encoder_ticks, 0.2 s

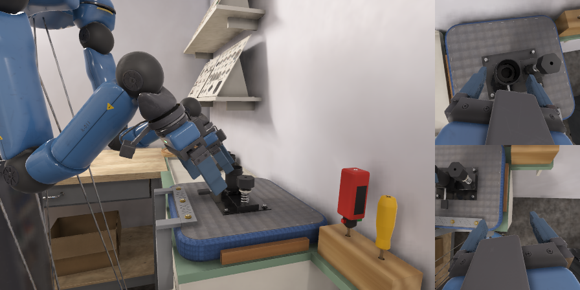R joints 19 2 129 22 -106 -33, 482 -265 220, 47 23 -85, 44 -90 0, 94. L joints -23 6 111 -10 -84 15, 552 55 163, 57 -6 -82, -11 -99 0, 88. Torso joints 804. Base. Camera 491 -733 368, 3 98 -17, 100 -3 1
2261,2072,3519,2304,838,1667,94,1785,2118,3315,1938,1098,2217,88,804,0,0,2048

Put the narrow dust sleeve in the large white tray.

2261,2072,3520,2304,838,1667,94,1791,2126,3268,1940,1137,2218,88,804,0,0,2048
